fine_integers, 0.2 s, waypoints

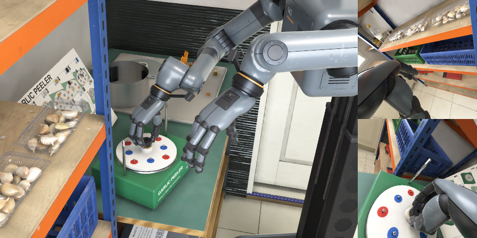R 542 34 127, -1 0 -100, 85 52 -1, 21, tips 17 28 123, 25 65 124, 6 67 124, -13 41 58. L 428 431 384, 0 -1 -100, -87 -50 1, 96, tips 17 13 122, 29 -106 123, 6 -107 125, -18 -107 121. Base. Camera 593 1201 958, -10 -83 -54, -99 10 3
54241,3445,12741,-15260,-27315,51,2092,1687,2840,12284,2515,6493,12423,560,6671,12418,-1338,4120,5770,42772,43114,38425,27144,-15665,-14,9600,1686,1264,12196,2906,-10598,12349,560,-10690,12459,-1799,-10703,12099,0,0,0

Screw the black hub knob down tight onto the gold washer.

54481,3305,12836,-21291,-23096,48,633,2077,6005,10982,2416,4800,11825,560,5122,11771,-1327,4128,5722,42766,43070,38437,27140,-15685,-24,9600,1684,1263,12196,2906,-10598,12349,560,-10690,12459,-1799,-10703,12099,1,0,3
